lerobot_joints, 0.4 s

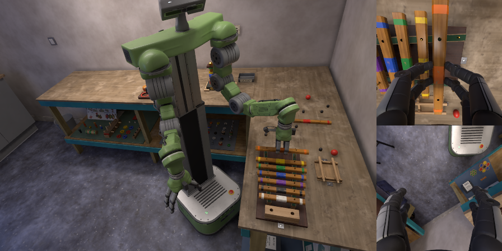R joints 28 -36 91 63 105 165 -13, 387 -361 144, 0 0 -100, 0 100 0, 126, tips 18 -74 147, 18 74 147, -18 74 147, -18 -74 147. L joints -4 -14 61 71 105 165 56, 475 172 97, 0 0 -100, -61 80 0, 18, tips 19 16 146, 18 -18 146, -18 -18 146, -18 16 146. Torso joints 741. Base. Camera 906 -571 955, -68 39 -62, 60 79 -15
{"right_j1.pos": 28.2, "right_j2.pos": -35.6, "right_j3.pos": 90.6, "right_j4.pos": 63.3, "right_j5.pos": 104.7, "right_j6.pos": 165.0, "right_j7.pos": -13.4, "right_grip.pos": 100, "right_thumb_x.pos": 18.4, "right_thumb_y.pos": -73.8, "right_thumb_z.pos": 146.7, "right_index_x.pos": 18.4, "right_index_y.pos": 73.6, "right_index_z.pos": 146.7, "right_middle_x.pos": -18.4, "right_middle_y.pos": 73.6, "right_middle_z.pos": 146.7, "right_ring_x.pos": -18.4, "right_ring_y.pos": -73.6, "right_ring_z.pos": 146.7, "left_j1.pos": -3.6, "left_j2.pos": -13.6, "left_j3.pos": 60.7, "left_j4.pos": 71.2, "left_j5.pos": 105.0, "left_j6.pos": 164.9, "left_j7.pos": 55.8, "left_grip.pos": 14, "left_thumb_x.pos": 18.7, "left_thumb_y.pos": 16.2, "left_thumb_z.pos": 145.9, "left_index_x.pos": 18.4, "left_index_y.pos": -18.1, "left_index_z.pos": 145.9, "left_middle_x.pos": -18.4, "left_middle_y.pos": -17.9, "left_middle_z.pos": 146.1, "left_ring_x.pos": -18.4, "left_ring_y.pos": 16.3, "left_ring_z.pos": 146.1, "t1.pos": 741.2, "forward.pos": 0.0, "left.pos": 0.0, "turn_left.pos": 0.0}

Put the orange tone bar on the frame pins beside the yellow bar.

{"right_j1.pos": 28.2, "right_j2.pos": -35.5, "right_j3.pos": 90.5, "right_j4.pos": 63.3, "right_j5.pos": 104.7, "right_j6.pos": 165.0, "right_j7.pos": -13.4, "right_grip.pos": 100, "right_thumb_x.pos": 18.4, "right_thumb_y.pos": -73.8, "right_thumb_z.pos": 146.7, "right_index_x.pos": 18.4, "right_index_y.pos": 73.6, "right_index_z.pos": 146.7, "right_middle_x.pos": -18.4, "right_middle_y.pos": 73.6, "right_middle_z.pos": 146.7, "right_ring_x.pos": -18.4, "right_ring_y.pos": -73.6, "right_ring_z.pos": 146.7, "left_j1.pos": -3.7, "left_j2.pos": -12.9, "left_j3.pos": 57.5, "left_j4.pos": 73.2, "left_j5.pos": 107.3, "left_j6.pos": 162.4, "left_j7.pos": 57.7, "left_grip.pos": 3, "left_thumb_x.pos": 18.7, "left_thumb_y.pos": 1.0, "left_thumb_z.pos": 139.3, "left_index_x.pos": 18.4, "left_index_y.pos": 4.4, "left_index_z.pos": 136.2, "left_middle_x.pos": -18.4, "left_middle_y.pos": 4.4, "left_middle_z.pos": 136.5, "left_ring_x.pos": -18.4, "left_ring_y.pos": -6.2, "left_ring_z.pos": 135.8, "t1.pos": 741.5, "forward.pos": 0.0, "left.pos": 0.0, "turn_left.pos": 0.0}
